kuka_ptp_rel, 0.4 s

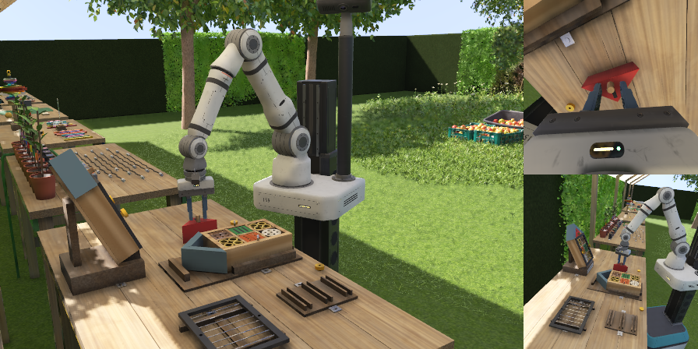R joints 15 26 124 0 30 -62, 469 -114 81, -1 0 -100, 73 -69 -1, 34. Torso joints 496. Base. Camera 1599 877 594, -81 -53 -25, -54 84 -2

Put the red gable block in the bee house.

PTP_REL {A1 0.07, A2 0.32, A3 -0.17, A4 0.00, A5 -0.07, A6 0.42}
GRIP(0.0)
